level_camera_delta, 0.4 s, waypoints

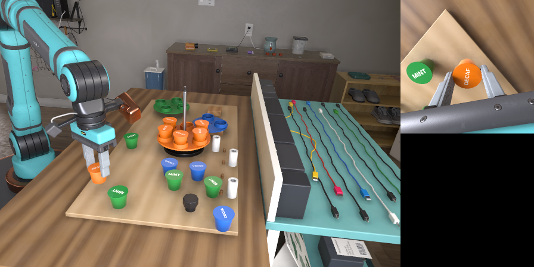R -242 417 613, 0 100 0, -81 0 59, 47. Camera 492, 2 45 89, 100 -4 0

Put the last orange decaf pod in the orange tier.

R558420652500500500498
